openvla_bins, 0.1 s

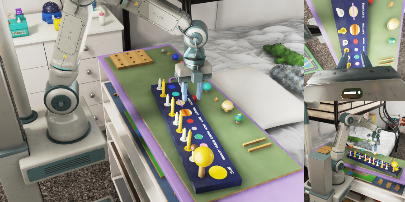R 134 -16 1102, 1 83 56, 97 -13 18, 39. Base. Camera 754, -1 -83 -56

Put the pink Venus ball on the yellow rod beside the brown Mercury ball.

128 118 144 128 128 128 91 128 128 128
